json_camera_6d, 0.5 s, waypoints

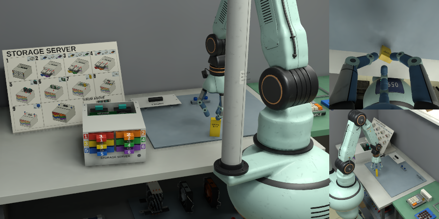R 174 14 1549, -3 90 43, 99 7 -9, 32, tips 0 -24 147, 20 12 146, -21 12 147. Base. Camera 763, 2 -90 -43
{"arm": {"position": [0.174, 0.014, 1.549], "rotation": [0.116, -0.420, 0.900, 0.993, 0.072, -0.094], "gripper": 0.032, "thumb": [0.000, -0.024, 0.147], "index": [0.020, 0.012, 0.146], "middle": [-0.021, 0.012, 0.147]}, "base": [0.000, 0.000, 0.000]}

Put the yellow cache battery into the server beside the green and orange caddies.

{"arm": {"position": [0.174, 0.027, 1.555], "rotation": [0.100, -0.421, 0.902, 0.995, 0.066, -0.080], "gripper": 0.032, "thumb": [0.000, -0.024, 0.147], "index": [0.020, 0.012, 0.146], "middle": [-0.020, 0.012, 0.147]}, "base": [0.000, 0.000, 0.000]}
